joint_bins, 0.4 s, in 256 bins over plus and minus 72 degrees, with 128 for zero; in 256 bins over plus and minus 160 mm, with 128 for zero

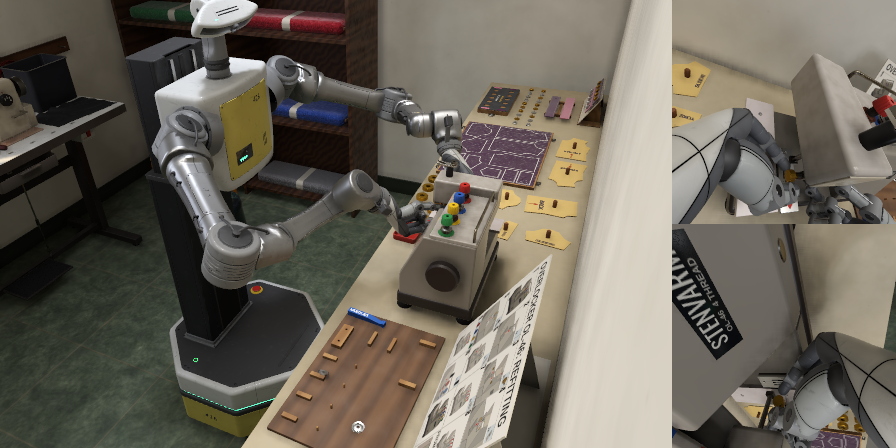R joints 61 54 -75 124 27 -45 -114, 661 -26 150, 75 66 2, -5 8 -100, 8, tips 16 33 134, 16 68 135, 7 47 80, -11 43 71. L joints 52 47 -46 109 72 -52 95, 668 32 153, -22 -86 -46, -91 1 42, 8, tips 16 -33 134, 17 -68 136, 6 -47 80, -11 -43 71. Torso joints 607. Base. Camera 949 -1158 894, -37 75 -55, 91 42 -4

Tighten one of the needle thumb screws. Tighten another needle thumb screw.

128 128 128 128 128 128 128 8 128 129 128 128 124 128 128 128 128 128 128 128 128 128 128 128 128 128 128 0 129 123 128 128 134 128 128 128 128 128 128 128 128 128 128 128
